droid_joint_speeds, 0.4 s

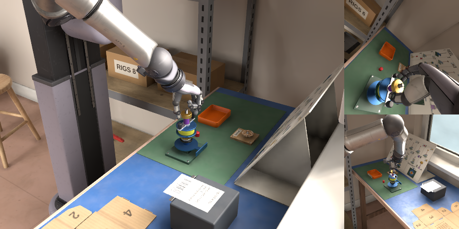R joints 127 37 25 113 -22 -14 -63, 446 -79 129, -1 -1 -100, 36 93 -1, 37, tips 12 15 104, 20 64 106, 5 64 106, -8 34 55. Torso joints 743. Base. Camera 931 -831 652, -50 70 -51, 82 57 -1

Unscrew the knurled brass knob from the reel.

[0.29, -1.15, -0.22, 0.46, 1.74, 1.34, 1.11, 0.53, 0.000, 0.000, 0.000, 0.000, 0.000, 0.000, 0.000, 0.000, 0.000, 0.000, 0.000, 0.000, -0.002, 0.000, 0.000, 0.000]
